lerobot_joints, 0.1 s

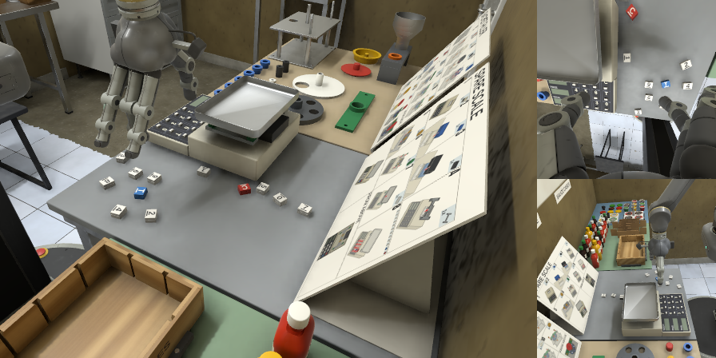R joints -49 13 -18 127 7 44 91, 406 254 138, 0 15 -99, 7 -99 -14, 119, tips 0 -75 176, 30 122 159, 0 68 178, -30 125 157. Torso joints 768. Camera 847 -178 470, -35 69 -63, 86 50 7
{"j1.pos": -48.7, "j2.pos": 12.7, "j3.pos": -18.3, "j4.pos": 127.2, "j5.pos": 6.9, "j6.pos": 43.8, "j7.pos": 91.4, "grip.pos": 78, "thumb_x.pos": 0.0, "thumb_y.pos": -74.6, "thumb_z.pos": 176.2, "index_x.pos": 30.3, "index_y.pos": 122.3, "index_z.pos": 159.2, "middle_x.pos": 0.0, "middle_y.pos": 67.7, "middle_z.pos": 177.8, "ring_x.pos": -30.3, "ring_y.pos": 124.7, "ring_z.pos": 156.8, "t1.pos": 768.1}

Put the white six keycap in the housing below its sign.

{"j1.pos": -50.5, "j2.pos": 12.6, "j3.pos": -19.4, "j4.pos": 130.6, "j5.pos": 3.5, "j6.pos": 41.7, "j7.pos": 95.3, "grip.pos": 67, "thumb_x.pos": 0.0, "thumb_y.pos": -67.6, "thumb_z.pos": 175.2, "index_x.pos": 30.3, "index_y.pos": 124.8, "index_z.pos": 156.4, "middle_x.pos": 0.0, "middle_y.pos": 54.7, "middle_z.pos": 177.8, "ring_x.pos": -30.3, "ring_y.pos": 124.4, "ring_z.pos": 157.2, "t1.pos": 768.1}
